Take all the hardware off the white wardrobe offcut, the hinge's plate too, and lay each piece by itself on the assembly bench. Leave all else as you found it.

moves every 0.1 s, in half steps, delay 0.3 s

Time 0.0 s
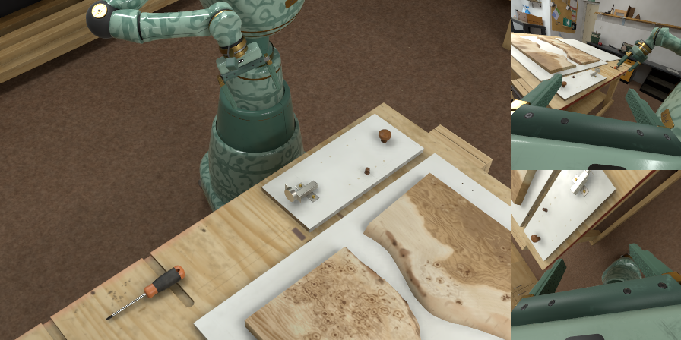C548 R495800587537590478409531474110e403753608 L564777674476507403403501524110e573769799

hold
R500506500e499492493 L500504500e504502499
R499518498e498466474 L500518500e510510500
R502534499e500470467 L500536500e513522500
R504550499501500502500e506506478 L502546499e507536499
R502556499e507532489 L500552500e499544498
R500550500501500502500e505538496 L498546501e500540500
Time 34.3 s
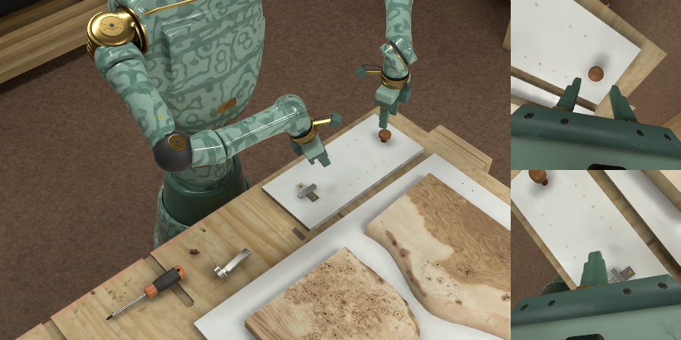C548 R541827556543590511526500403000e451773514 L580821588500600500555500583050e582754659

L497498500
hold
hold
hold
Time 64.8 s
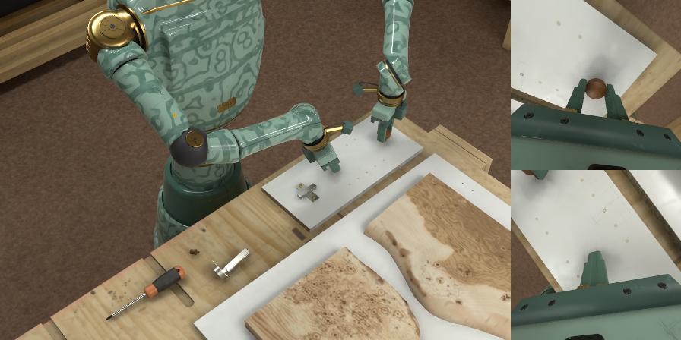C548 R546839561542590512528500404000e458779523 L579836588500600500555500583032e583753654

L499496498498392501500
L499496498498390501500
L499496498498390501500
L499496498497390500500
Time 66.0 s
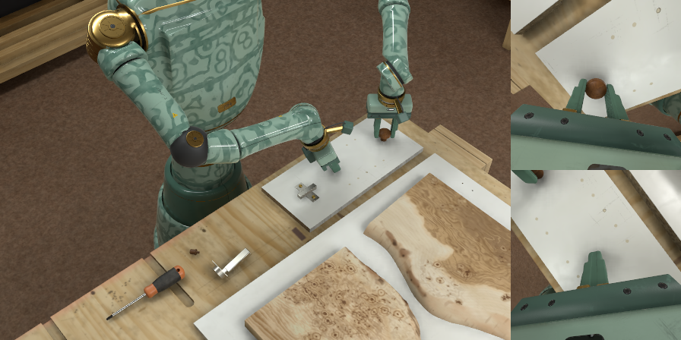C548 R546839561542590512528500404000e458779523 L579836588499600501400499493032e581762657

L500496497499392498500
L500496497499392498500
L500496497499390498500
L500498497500390500500
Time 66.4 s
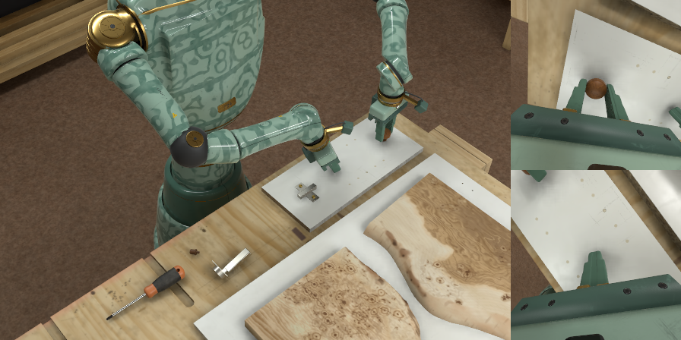C548 R546839561542590512528500404000e458779523 L579836588499600500430500428032e580764658

L500498497498390501500
L499498498498390501500
L499498498500390500500
L499498498500392500500
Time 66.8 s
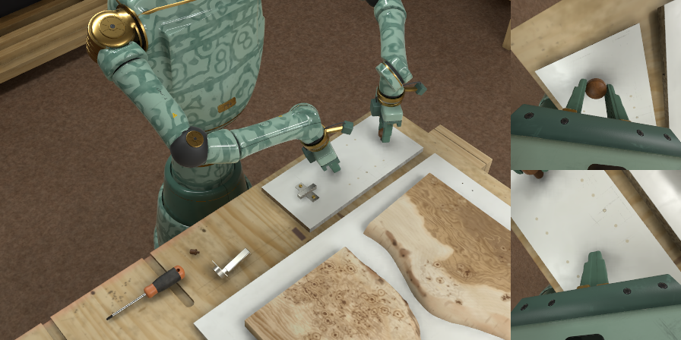C548 R546839561542590512528500404000e458779523 L579836588500600501517501401032e579769658

L499498498497392500500
L499498498497390500500
L499498498497392500500
L497498500500416500500
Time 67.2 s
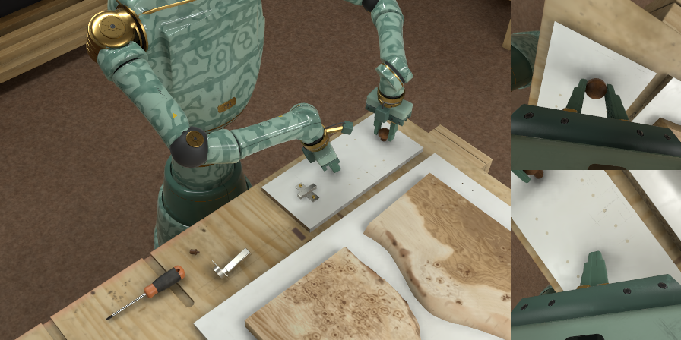C548 R546839561542590512528500404000e458779523 L579836588500600501585501447032e577773659

L497498500500460500500
hold
hold
L497498500500502500514
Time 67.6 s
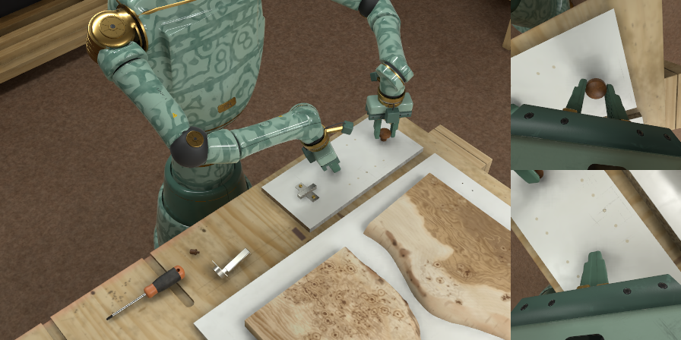C548 R546839561542590512528500404000e458779523 L580836588500600500600500509032e575778659

hold
hold
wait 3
L501502502500508500500
L503502500500546500500
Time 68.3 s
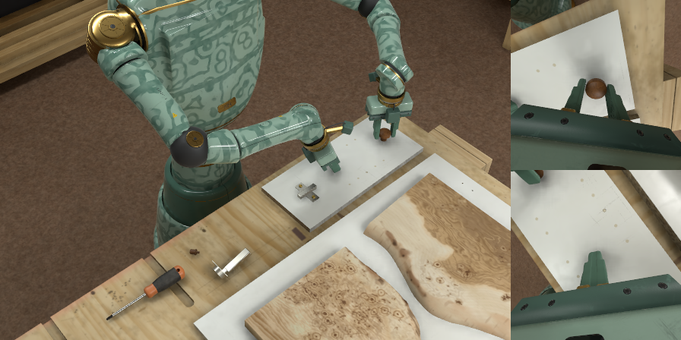C548 R546839561542590512528500404000e458779523 L579836588500600500599500514046e575778659

L502500499500588500500
L500500500500606500500
L500500500502610499500
L502500499502610499500
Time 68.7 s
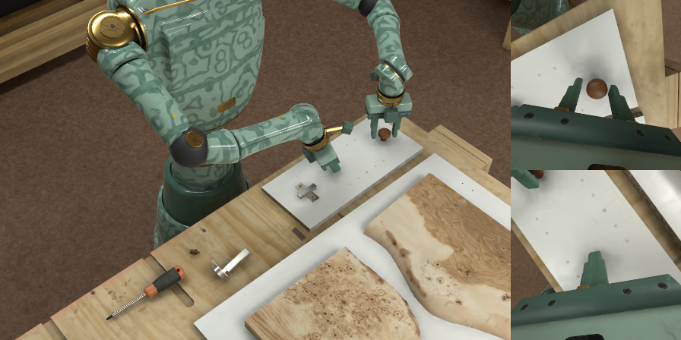C548 R546839561542590512528500404000e458779523 L579836588500600500600500499046e576777659

L502500499501608502500
L503500500501608502500
L503500500500608500500
L500500500500610500500
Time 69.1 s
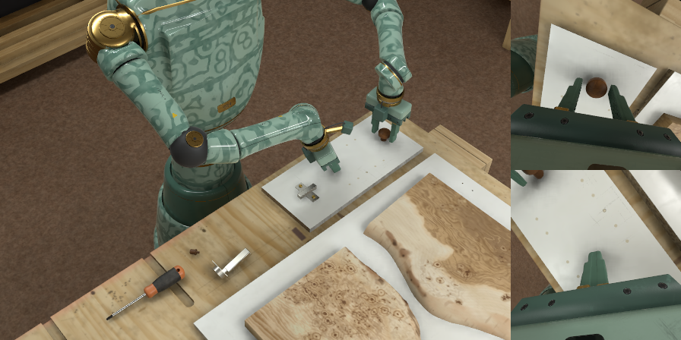C548 R546839561542590512528500404000e458779523 L579836588500600500567500425046e578772659

L500500500500610500500
L502500499500608500500
L502500499500608500500
L502500499502610499500
